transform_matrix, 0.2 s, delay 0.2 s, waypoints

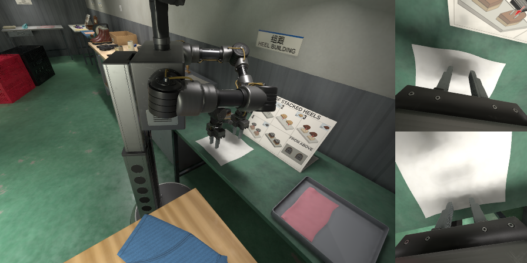R 299 11 48, 0 -1 -100, 48 -88 1, 38. L 455 93 49, 0 0 -100, 47 -88 0, 38. Base. Camera 115 -787 723, 9 80 -59, 100 -9 3
right matrix: 0.878 0.478 0.001 0.299 0.478 -0.878 -0.009 0.011 -0.003 0.008 -1.000 0.048; gripper: 0.038
left matrix: 0.881 0.472 0.001 0.455 0.472 -0.881 0.000 0.093 0.001 0.000 -1.000 0.049; gripper: 0.038
base: 0.000 0.000 0.000

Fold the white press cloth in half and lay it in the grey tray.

right matrix: 0.878 0.478 0.003 0.296 0.478 -0.878 -0.009 0.011 -0.002 0.009 -1.000 0.013
left matrix: 0.880 0.474 -0.001 0.452 0.474 -0.880 -0.002 0.091 -0.002 0.001 -1.000 0.013
